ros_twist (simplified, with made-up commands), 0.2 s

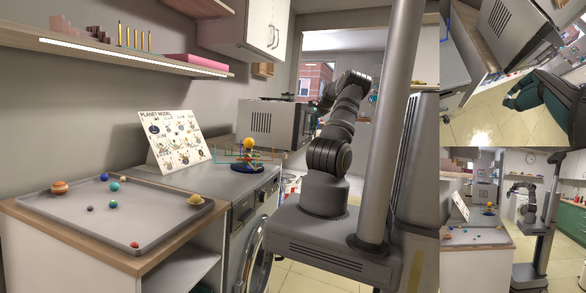R 199 -542 209, 10 4 -99, 43 -90 1, 3, tips 13 29 105, 13 50 105, 5 38 54. Base. Camera -19 801 348, 47 -87 -18, -87 -48 5

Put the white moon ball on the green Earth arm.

twist: {linear: {x: 0.243, y: 0.143, z: -0.005}, angular: {x: 0.01, y: 0.01, z: 0.35}}
gripper: {position: 0.000}
thumb: {thumb_x: 0.000, thumb_y: 0.000, thumb_z: 0.000}
index: {index_x: 0.000, index_y: 0.000, index_z: 0.000}
middle: {middle_x: 0.000, middle_y: 0.000, middle_z: 0.000}
cmd_vel: {linear: {x: 0.000, y: 0.000}, angular: {z: 0.00}}
